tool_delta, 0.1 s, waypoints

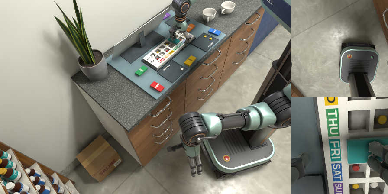R 98 852 979, -1 100 1, -70 -2 71, 77, tips 0 -48 146, 12 47 147, -12 47 147. L 67 794 267, 0 100 0, -25 0 97, 126, tips 0 75 145, 12 -74 147, -12 -74 147. Base. Camera 918, -11 82 56, 99 13 0

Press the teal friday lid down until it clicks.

R501502490506500499499t500500500i500497501m500499502 L503503500500500500500 B500500500
